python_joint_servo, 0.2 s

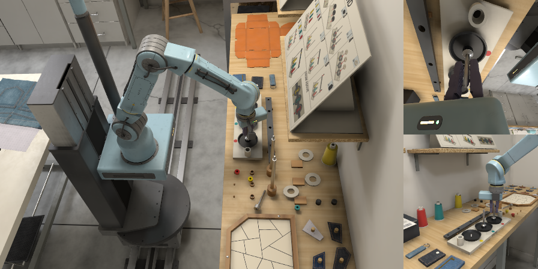R joints 13 21 8 106 -20 61 -135, 520 -51 74, 1 0 -100, -90 -44 0, 13. Torso joints 405. Base. Camera 535 -960 1169, -13 63 -77, 99 8 -10
arm.servo_j([0.221, 0.368, 0.141, 1.856, -0.353, 1.073, -2.362])
arm.gripper.move(0.013)
torso.move(0.405)
base.move(0.000, 0.000, 0.000)

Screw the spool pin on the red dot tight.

arm.servo_j([0.233, 0.372, 0.155, 1.853, -0.354, 1.078, -2.415])
arm.gripper.move(0.000)
